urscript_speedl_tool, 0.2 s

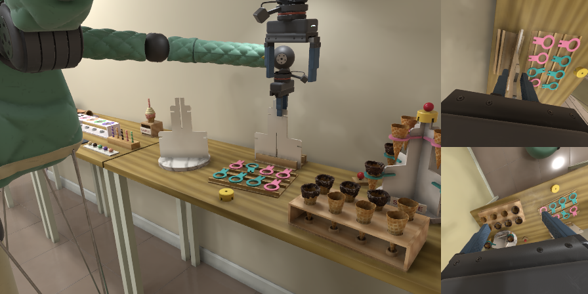R 159 113 810, 0 100 0, -67 0 74, 110. L 227 326 1299, 0 100 0, -62 0 -78, 26. Base. Camera 555, -1 33 94, 100 4 0

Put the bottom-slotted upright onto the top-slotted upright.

speedl(in_tool([0.000, 0.000, 0.000, 0.00, 0.00, 0.00]), a=5) # right
rq_move(0) # right
speedl(in_tool([0.001, 0.002, 0.010, 0.00, 0.00, 0.00]), a=5) # left
rq_move(194) # left
set_base([0.000, 0.000, 0.00])
